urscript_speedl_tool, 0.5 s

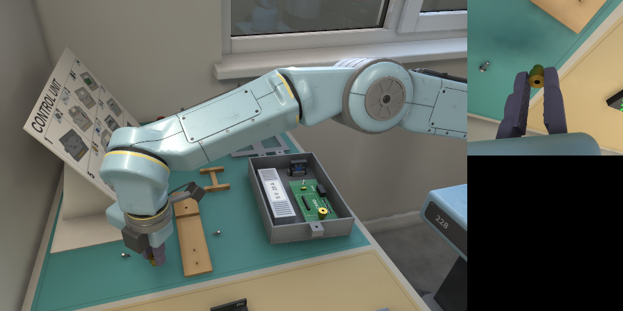R -124 443 348, 0 100 0, 86 0 -51, 15. Base. Camera 495, 0 57 82, 100 -1 0

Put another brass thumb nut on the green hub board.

speedl(in_tool([0.158, 0.065, -0.046, 0.00, 0.00, 0.00]), a=5)
rq_move(253)
set_base([0.000, 0.000, 0.000])
